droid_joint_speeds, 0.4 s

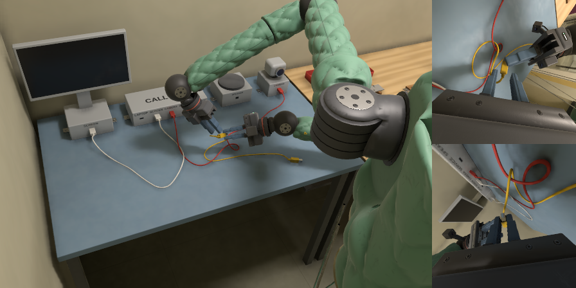R joints 46 -5 -88 90 -119 26 107, 441 543 93, -15 93 -33, -50 -36 -79, 13. L joints 93 4 119 117 86 97 -138, 422 584 121, 8 -60 -80, -33 -77 55, 28. Torso joints 746. Base. Camera -611 412 1042, 72 11 -69, 20 -98 5

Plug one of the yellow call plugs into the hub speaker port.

[0.00, 0.00, 0.00, 0.00, 0.00, 0.00, 0.00, 1.00, -0.05, -0.04, 0.08, 0.00, 0.06, -0.04, 0.01, 0.75, 0.000, 0.000, 0.000, 0.000]
